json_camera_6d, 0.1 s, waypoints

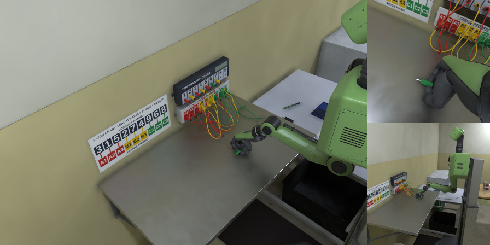R 249 140 1405, -11 86 50, -68 -43 60, 3, tips 18 33 106, 18 58 108, 6 44 73, -10 40 65. Base. Camera 1030, -8 -76 -65
{"arm": {"position": [0.249, 0.140, 1.405], "rotation": [-0.730, 0.276, -0.625, -0.675, -0.434, 0.597], "gripper": 0.003, "thumb": [0.018, 0.033, 0.106], "index": [0.018, 0.058, 0.108], "middle": [0.006, 0.044, 0.073], "ring": [-0.010, 0.040, 0.065]}, "base": [0.000, 0.000, 0.000]}

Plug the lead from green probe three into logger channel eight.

{"arm": {"position": [0.249, 0.140, 1.405], "rotation": [-0.731, 0.277, -0.624, -0.674, -0.435, 0.597], "gripper": 0.000, "thumb": [0.019, 0.041, 0.102], "index": [0.020, 0.050, 0.103], "middle": [0.006, 0.044, 0.071], "ring": [-0.010, 0.040, 0.063]}, "base": [0.000, 0.000, 0.000]}
